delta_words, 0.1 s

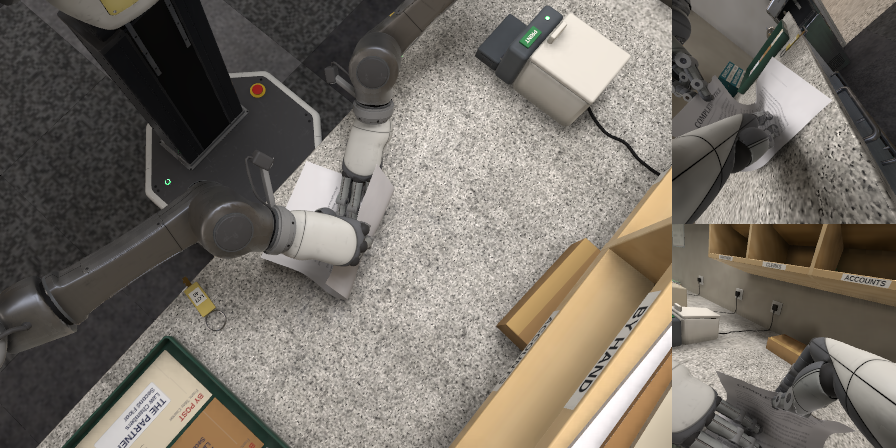R 32 822 186, 36 90 25, 89 -26 -37, 0, tips 17 40 136, 18 54 135, 7 48 68, -12 47 60. L 56 966 312, 25 96 -10, 34 1 94, 38, tips 31 -107 98, 29 -155 104, 5 -166 110, -19 -157 105. Camera 953, -1 97 23, 100 1 0

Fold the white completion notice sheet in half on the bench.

R left 19 down 1 away 9 tipnear 3 tipright 9t502517495i502486495m500499500r500499500 L left 1 tipaway 0 open 1t500501503i500501501m500500501r500501501
